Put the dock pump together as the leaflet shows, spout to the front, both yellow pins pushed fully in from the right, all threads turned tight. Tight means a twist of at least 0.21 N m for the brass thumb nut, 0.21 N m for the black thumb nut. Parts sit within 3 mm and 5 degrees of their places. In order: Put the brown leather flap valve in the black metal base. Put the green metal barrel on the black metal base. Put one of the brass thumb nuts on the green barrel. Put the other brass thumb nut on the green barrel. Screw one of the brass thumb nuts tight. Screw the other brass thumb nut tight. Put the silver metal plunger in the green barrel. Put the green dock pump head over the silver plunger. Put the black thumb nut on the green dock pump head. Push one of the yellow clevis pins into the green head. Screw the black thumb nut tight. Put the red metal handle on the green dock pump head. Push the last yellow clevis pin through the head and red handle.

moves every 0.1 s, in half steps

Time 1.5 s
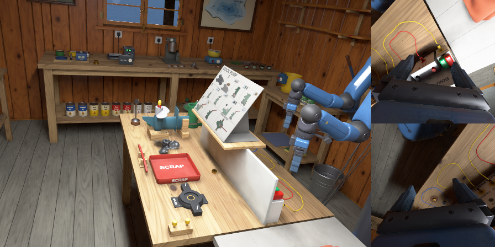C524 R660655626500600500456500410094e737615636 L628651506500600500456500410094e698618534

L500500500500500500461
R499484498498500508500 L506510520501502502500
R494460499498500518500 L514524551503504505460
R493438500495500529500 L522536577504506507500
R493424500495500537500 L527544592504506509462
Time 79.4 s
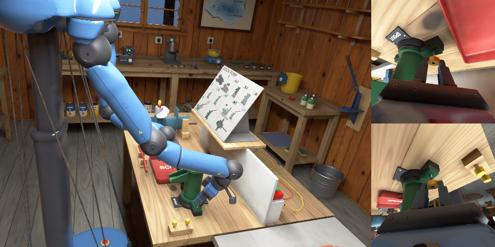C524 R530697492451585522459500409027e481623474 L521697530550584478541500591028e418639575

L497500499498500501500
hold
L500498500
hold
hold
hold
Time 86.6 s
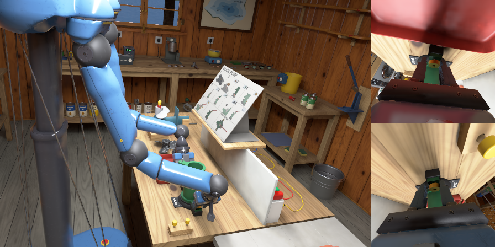C524 R533702491483584552405500470034e466632468 L518702532517584448595499530034e431637574

R494498538 L505500463
R484498552 L517500450
R480498528 L520502472
R486498486 L514500514
R504500447 L496498553
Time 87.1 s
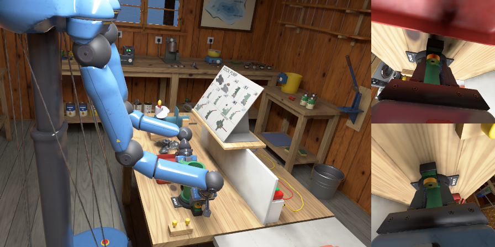C524 R530702494484584552405501470035e461634469 L521702528516584448596500530034e435636573

R517500446 L484498556
R522500476 L480498528
R513500516 L486498486
R494498552 L505500446
R483498554 L519500445
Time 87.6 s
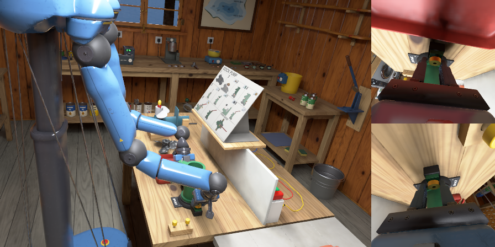C524 R531702496483584551405499469034e465632469 L520702527517584448595499530034e432637573

R479498526 L521500474
R486498486 L513500516
R505500449 L494498552
R518500447 L481500555
R521500474 L480498528
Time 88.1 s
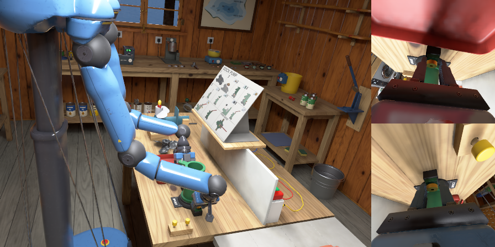C524 R532702489484584552405500470033e464633467 L519702534517584448595500530033e432637574

R514500514 L487498484
R494500552 L505500446
R483498554 L517502446
R479498526 L521504474
R486500486 L513502516
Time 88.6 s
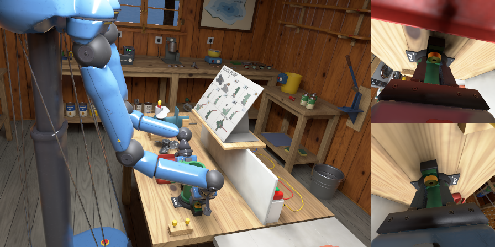C524 R529702497483584552405500470033e462634470 L522702526517584448595499530034e435636572

R505500449 L495498551
R517500446 L481498555
R521500474 L480496528
R515500516 L486498486
R495500554 L506500448
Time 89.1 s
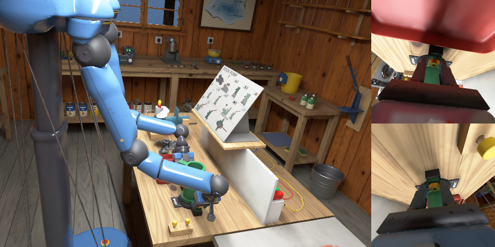C524 R532702492483584552405499469035e466632467 L518701531518584448595499530034e430637574

R483498554 L519502445
R479498526 L521504474
R487498484 L513502516
R504500447 L495498554
R511500455 L488498547
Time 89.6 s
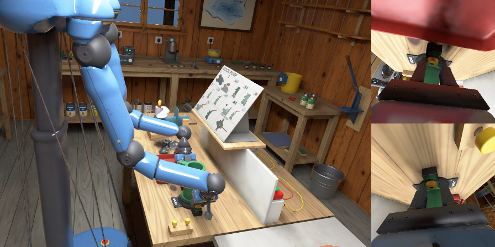C524 R531702491484584552405501470034e463633468 L520702532516584448595500530034e433637574

R503500498 L498498504
R500500522 L501500480
R500500514 L500500486
hold
hold
hold
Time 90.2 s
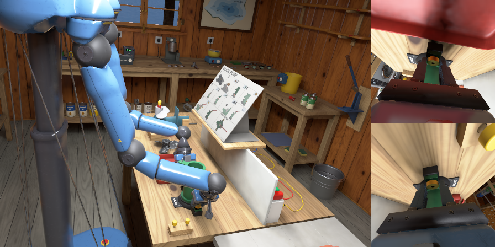C524 R531702493484584552405500470033e463633468 L520702529517584448595499530033e433637574

R512500485 L487498516
R520500480 L481498522
R504498514 L496500486
R488498551 L512502449
R480498542 L520502461
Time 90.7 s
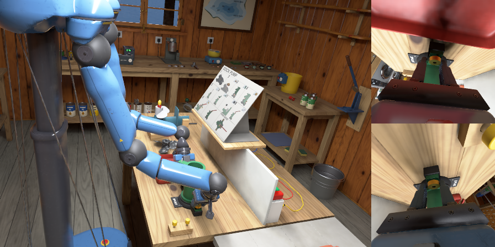C524 R531702496483584552405499469034e464633469 L520702527518584448595499530034e432637573

R479498509 L519502492
R494500466 L506498534
R514500441 L485498558
R520500458 L481498544
R520500494 L481498508
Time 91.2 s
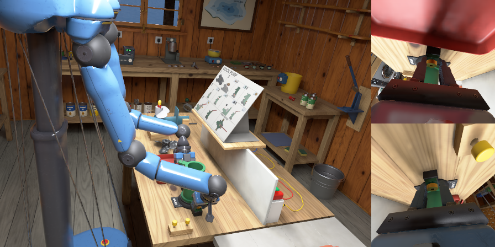C524 R532702489484584552405500470033e465632467 L519702534517584448595500530033e431637575

R504500536 L496500464
R486498559 L515500440
R481498544 L519504456
R481500510 L520502494
R495500467 L505498537
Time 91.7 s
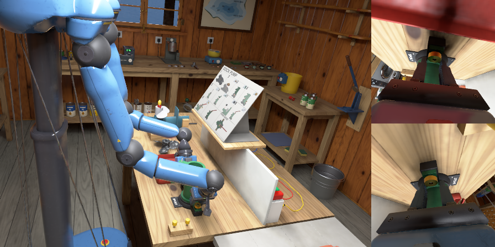C524 R529702497483584552405500469033e461634470 L522702526517584448595499530033e435636572

R513498443 L485498560
R519500456 L479500548
R521500491 L481498510
R505500533 L497500466
R485500558 L515500440
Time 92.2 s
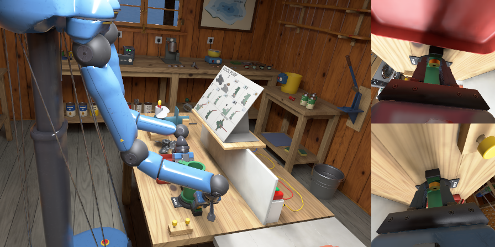C524 R532702492483584552405499469034e466632468 L518701531518584448595499530034e431637574

R480500542 L520504458
R479500509 L519502492
R495500467 L504500536
R511500445 L487498557
R509500470 L492498532
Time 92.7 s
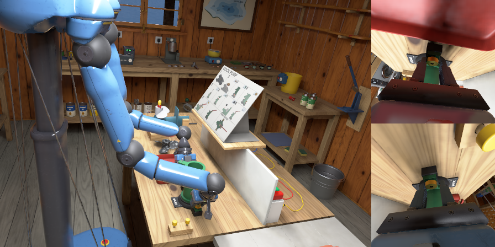C524 R531702492484584552405501469034e463633468 L520702531516584448595500530034e433637574

R502500511498500501465 L501498490
R499500520 L501498480
R501500509
hold
hold
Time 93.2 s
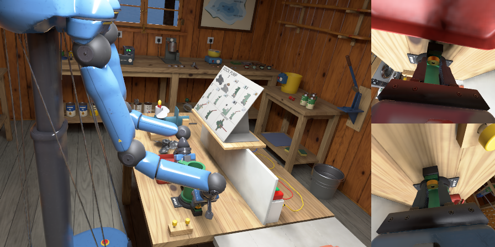C524 R531702493483584552405500469027e464633468 L520702529517584448595499530033e433637574

hold
R500500500500502500500
R501500502500518500500
R503500501500538500500
R506500501500562500500
R506500501500580500500
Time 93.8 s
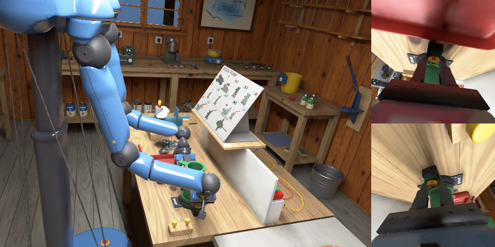C524 R532702493497584554400500495028e455636469 L520702529517584448595499530033e433637574

R506500501500588500500
R506500498500584500500
R503500498500566500500
R502500499500548500500
R502500499501526502500 L502500499
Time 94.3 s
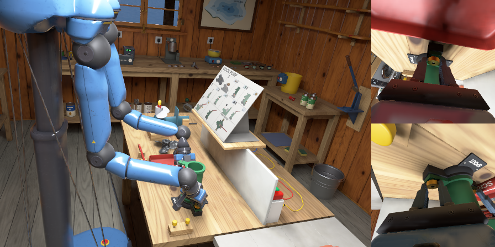C524 R533702493533584544419501559028e435639471 L520702530517584448595499530033e433637574

R499500498501510502500
hold
hold
R499500498500516500500 L488500515
R501500497500532500500 L480500520
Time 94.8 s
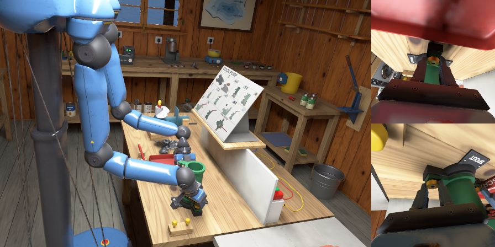C524 R533702493536584542424500565028e433639471 L519702531517584448595499530033e432637574

R501498497500538500500 L494498487
R502498499500536500500 L510500450
R500498500500522500500 L520504458
L519502490
L505498533
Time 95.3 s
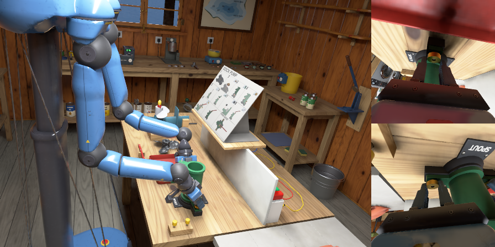C524 R533702493545584532442501581028e428639471 L522702526517584448595499530033e435636572

L485498560
L480498549
L481498510
L494500466
L514500441
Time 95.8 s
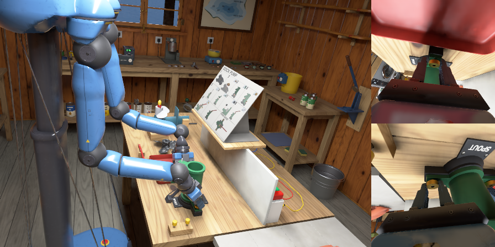C524 R533702493545584531442500581028e428639471 L518702531517583448595499530034e431637574

L519502456
L519500490
L504498536
L485498560
L478500550
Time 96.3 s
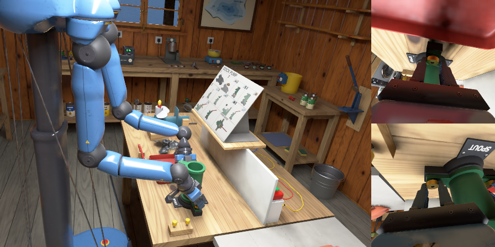C524 R533702493545584532442500581028e428639471 L520702531516584447595500530034e433637574

L480498513
L495500467
L514500441
L521502455
L519500490
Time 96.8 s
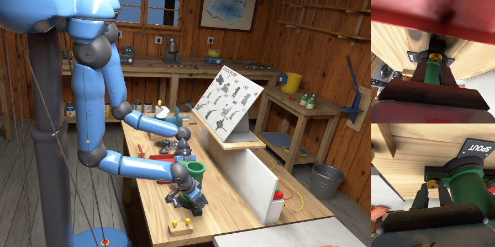C524 R533702493545584531442501581028e428639471 L521702525517584448595499530033e434636572

L504498536
L485500560
L479500548
L481498510
L495498467
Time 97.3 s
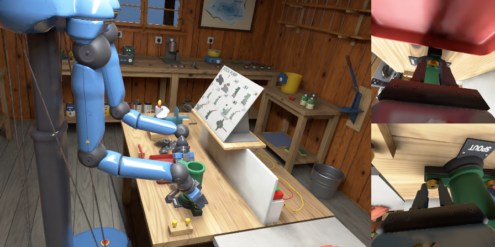C524 R533702493545584531442500581028e428639471 L518702533517584448595500530033e430637575

L514498441
L519502456
L519500492
L504498536
L487500557
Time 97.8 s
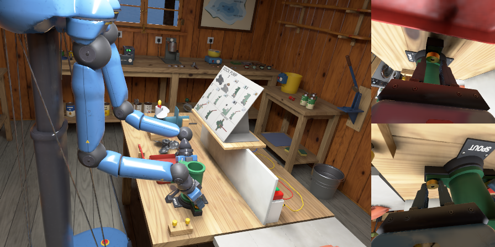C524 R533702493545584532442500581028e428639471 L521702528516584448596500530035e434636573

L490500533
L498498494
L501498483
hold
hold
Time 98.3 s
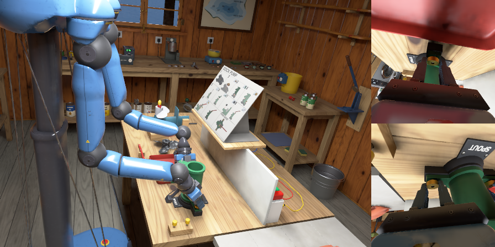C524 R533702493545584531442501581028e428639471 L520702530517584448595500530033e433637574

hold
hold
hold
R500498500500500500522 L487500513
L480498520
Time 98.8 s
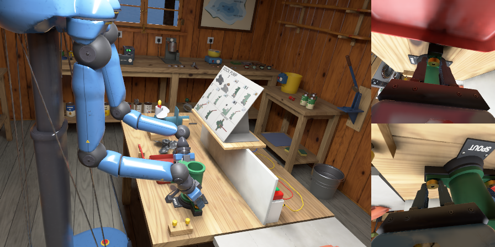C524 R533702493545584531442500581028e428639471 L518702531517584448595499530034e431637574

L494498487
L512500449
L520504458
R499502498 L519502490
L507500532
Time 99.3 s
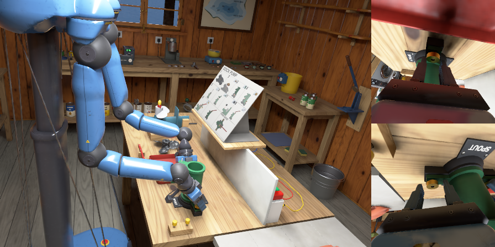C524 R533702493545584531442500581050e428639471 L522702526516584448595500530034e435636572

L485498558
L479498548
R498494501 L480498513
R488472493 L498500468
R477448484500500500496 L515500440
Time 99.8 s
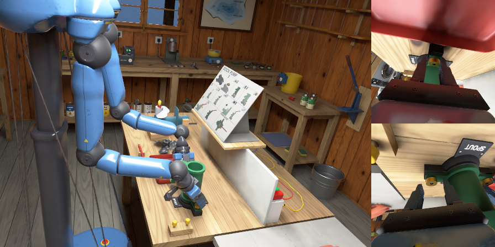C524 R531698492545584531442501581050e427639471 L519702529517583448595499530033e431637574

R465434473501504502500 L521502455
R455426468501508502494 L519500490
R445420474500516500500 L505498533
R442416485500524500500 L485498560
R447412506500530500500 L477500552
